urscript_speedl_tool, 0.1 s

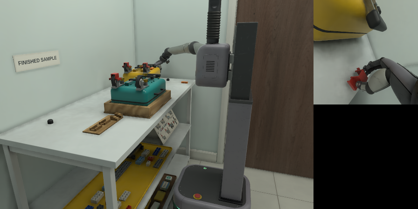R -3 345 1909, 1 98 21, -100 0 8, 21, tips 12 21 104, 20 54 105, 5 54 105, -8 33 52. Base. Camera 1153, 0 31 95, 100 1 0

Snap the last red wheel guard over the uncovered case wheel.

speedl(in_tool([-0.045, -0.008, -0.211, 0.00, 0.00, 0.00]), a=5)
rq_move(236)
set_thumb([0.000, 0.000, 0.000])
set_index([0.000, 0.000, 0.000])
set_middle([0.000, 0.000, 0.000])
set_ring([0.000, 0.000, 0.000])
set_base([0.000, 0.000, 0.00])
